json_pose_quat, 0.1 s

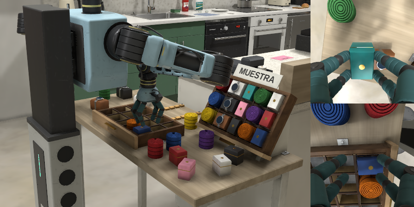R 254 -25 96, 0 1 -100, -100 4 0, 48, tips 19 -32 131, 19 31 131, -19 32 131, -19 -32 131. L 294 492 130, 1 1 -100, 30 -95 -1, 34, tips 19 24 130, 19 -26 131, -19 -25 131, -19 25 130. Base. Camera -554 -1282 662, 53 79 -32, 83 -55 1
{"right": {"position": [0.254, -0.025, 0.096], "rotation": [0.005, -0.693, 0.720, 0.003], "gripper": 0.048, "thumb": [0.019, -0.032, 0.131], "index": [0.019, 0.031, 0.131], "middle": [-0.019, 0.032, 0.131], "ring": [-0.019, -0.032, 0.131]}, "left": {"position": [0.294, 0.492, 0.130], "rotation": [0.003, -0.988, -0.151, -0.003], "gripper": 0.034, "thumb": [0.019, 0.024, 0.130], "index": [0.019, -0.026, 0.131], "middle": [-0.019, -0.025, 0.131], "ring": [-0.019, 0.025, 0.130]}, "base": [0.000, 0.000, 0.000]}

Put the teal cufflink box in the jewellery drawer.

{"right": {"position": [0.273, -0.101, 0.096], "rotation": [0.000, -0.674, 0.738, 0.002], "index": [0.019, 0.032, 0.131], "middle": [-0.019, 0.031, 0.131]}, "left": {"position": [0.310, 0.417, 0.134], "rotation": [0.000, -0.993, -0.121, 0.000], "gripper": 0.019, "thumb": [0.019, 0.007, 0.124], "index": [0.019, 0.002, 0.120], "middle": [-0.019, 0.002, 0.120], "ring": [-0.019, -0.001, 0.120]}}
